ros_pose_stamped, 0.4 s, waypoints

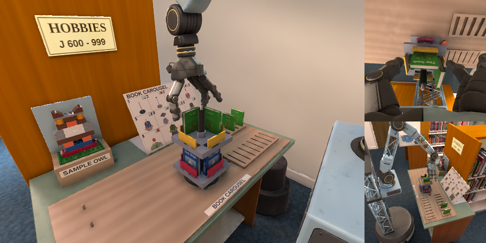R 562 -2 261, -8 3 -100, -12 -99 -2, 108, tips 0 -66 176, 30 124 157, 0 64 178, -30 124 157. Camera 182 450 499, 62 -66 -43, -74 -67 -5
pose: {position: {x: 0.5618, y: -0.0018, z: 0.2611}, orientation: {x: -0.997, y: 0.061, z: 0.042, w: 0.010}}
gripper: {position: 0.1075}
thumb: {thumb_x: 0.0000, thumb_y: -0.0665, thumb_z: 0.1759}
index: {index_x: 0.0303, index_y: 0.1239, index_z: 0.1574}
middle: {middle_x: 0.0000, middle_y: 0.0643, middle_z: 0.1781}
ring: {ring_x: -0.0303, ring_y: 0.1237, ring_z: 0.1573}

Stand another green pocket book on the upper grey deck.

pose: {position: {x: 0.5626, y: -0.0108, z: 0.2855}, orientation: {x: -0.996, y: 0.078, z: 0.043, w: 0.011}}
gripper: {position: 0.1025}
thumb: {thumb_x: 0.0000, thumb_y: -0.0627, thumb_z: 0.1759}
index: {index_x: 0.0303, index_y: 0.1246, index_z: 0.1567}
middle: {middle_x: 0.0000, middle_y: 0.0603, middle_z: 0.1781}
ring: {ring_x: -0.0303, ring_y: 0.1249, ring_z: 0.1571}
